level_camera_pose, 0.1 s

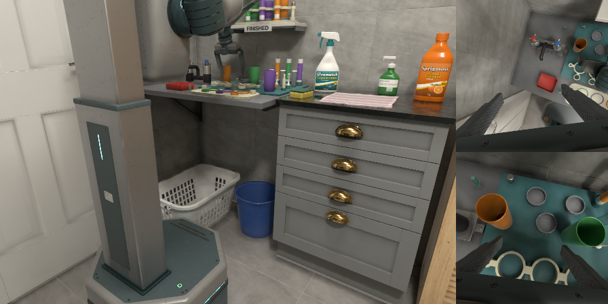R 26 148 1618, 21 92 32, 85 0 -53, 128. L -229 -241 1576, -21 95 24, 95 25 -16, 128. Base. Camera 1093, 0 35 94, 100 1 0
R507537655521592532585500447128 L443440644479595524595525484128 B500500500

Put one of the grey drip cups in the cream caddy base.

R510536653529591529570500429128
